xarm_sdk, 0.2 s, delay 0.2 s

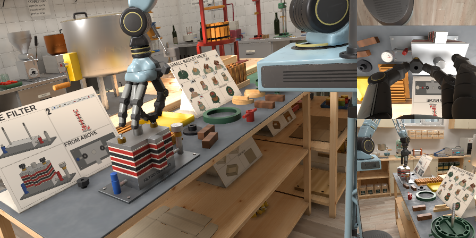R 510 275 197, 0 0 -100, 18 98 0, 29, tips 0 -28 175, 30 95 177, 0 24 177, -30 95 176. Base. Camera -111 1036 472, 54 -79 -30, -84 -52 -13
arm.set_servo_cartesian([510.1, 275.3, 196.6, 179.9, -0.3, 169.4])
arm.set_gripper_position(160)
arm.move_thumb(0.0, -28.0, 175.2)
arm.move_index(30.3, 95.0, 176.5)
arm.move_middle(0.0, 23.9, 177.1)
arm.move_ring(-30.3, 94.9, 176.5)
base.move(0.0, 0.0, 0.0)

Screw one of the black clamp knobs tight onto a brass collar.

arm.set_servo_cartesian([509.9, 275.9, 195.4, 180.1, -0.2, 118.2])
arm.set_gripper_position(76)
arm.move_thumb(0.0, -8.8, 168.1)
arm.move_index(30.3, 94.9, 176.6)
arm.move_middle(0.0, -4.0, 166.1)
arm.move_ring(-30.3, 94.6, 176.6)
base.move(-0.1, 0.0, 0.0)
